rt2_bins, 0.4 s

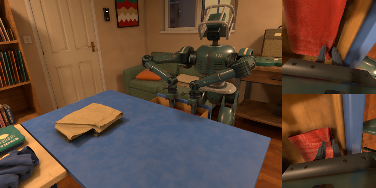R 324 -191 690, 1 -1 -100, -100 5 -1, 20. L 330 -14 690, 2 0 -100, -100 5 -2, 20. Base. Camera 1421 423 1311, -71 -59 -37, -62 78 -6

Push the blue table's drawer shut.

0 127 129 133 127 132 128 208 127 128 133 129 132 128 208 128 128 128
